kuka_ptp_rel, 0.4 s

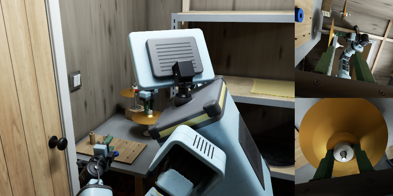R joints 137 82 -90 120 -80 104 -121, 390 -414 145, 1 -1 -100, -34 -94 1, 40. L joints 62 37 -43 120 -66 33 -144, 435 -4 148, 8 -99 8, 0 8 100, 40. Torso joints 373. Base. Camera -47 956 726, 29 -90 -33, -95 -30 -2

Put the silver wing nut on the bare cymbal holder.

R: PTP_REL {A1 0.94, A2 -0.78, A3 1.31, A4 -0.90, A5 1.29, A6 1.87, A7 0.25}
